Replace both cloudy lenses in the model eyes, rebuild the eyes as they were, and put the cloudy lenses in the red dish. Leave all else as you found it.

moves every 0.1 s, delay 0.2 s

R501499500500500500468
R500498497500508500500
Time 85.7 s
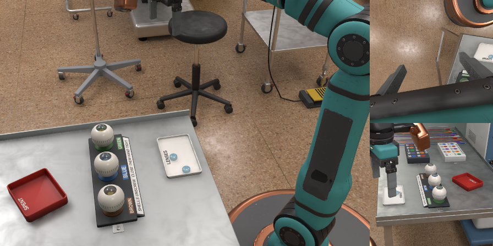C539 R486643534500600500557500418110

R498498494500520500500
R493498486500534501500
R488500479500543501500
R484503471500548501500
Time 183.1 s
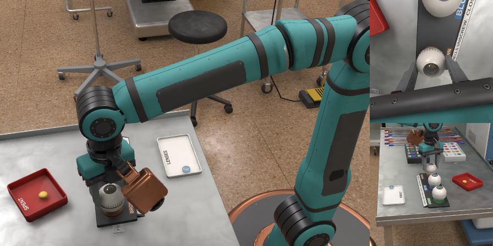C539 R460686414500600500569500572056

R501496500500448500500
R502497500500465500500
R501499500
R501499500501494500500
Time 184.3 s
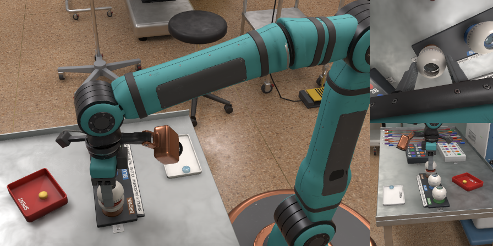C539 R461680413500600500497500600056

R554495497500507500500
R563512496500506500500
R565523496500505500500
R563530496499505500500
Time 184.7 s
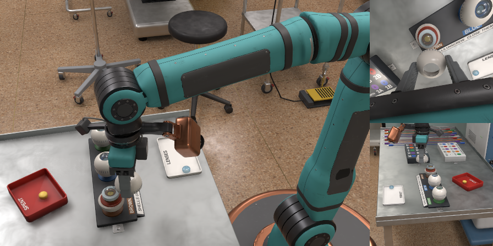C539 R473675413500600500504500600056

R560536497499505500500
R550538498
R537538498500502499500
R521531499500501499500
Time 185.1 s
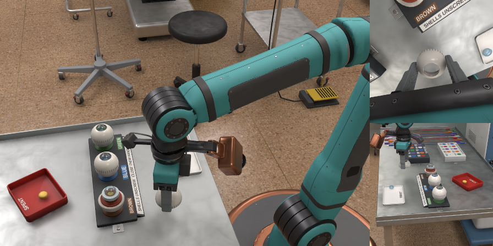C539 R495686412499600500510500600056

R510522500
R504512501
R501506501
R501503500
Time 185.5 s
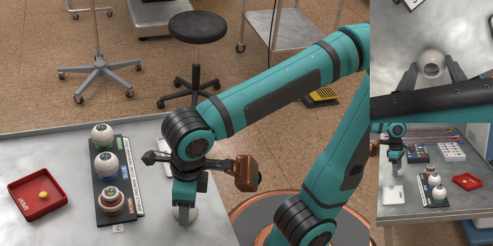C539 R502697411500600500511500599056

R501501500500500500515
hold
hold
hold
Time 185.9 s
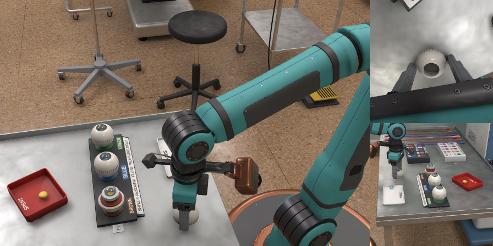C539 R502698411500600500511500599071

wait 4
R500499501
hold
hold
R500499501
hold
hold
R501490500
R499480500500499500500
R490465501500497500500
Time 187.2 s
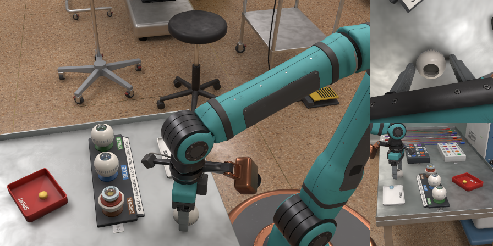C539 R502698411500600500511500599071

R478457502500495500478
R462455503500495500500
R450460504500495500500
R440468504500495500500
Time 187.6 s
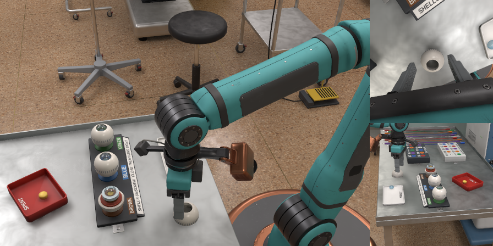C539 R495685412500600500507500600049

R435474504500495500500
R433482505500495501500
R436489505500495501500
R451500504500495501500
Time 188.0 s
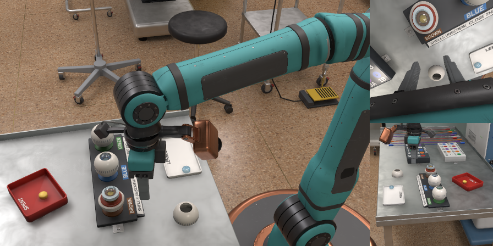C539 R474675413501600500501500600049

R468508503
R486509501
hold
hold
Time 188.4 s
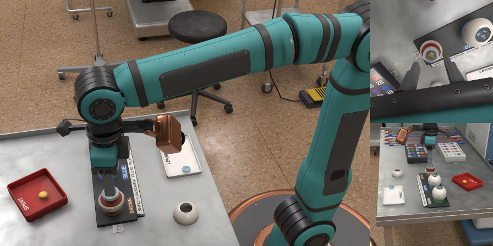C539 R460676414500600500496500600049

hold
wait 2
R501504500
R501510501
R501515501
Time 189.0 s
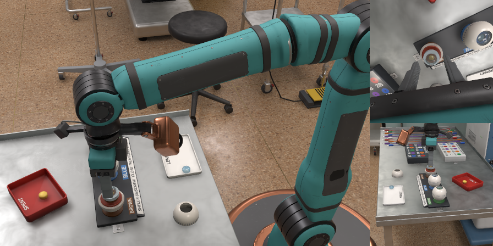C539 R460677414500600500496500600049

R501516500
R501512500
R501507500
hold
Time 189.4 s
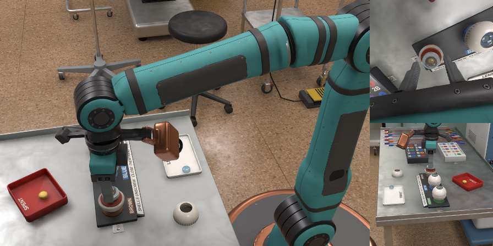C539 R460681414500600500496500600049

hold
R501499500500499500484
hold
hold
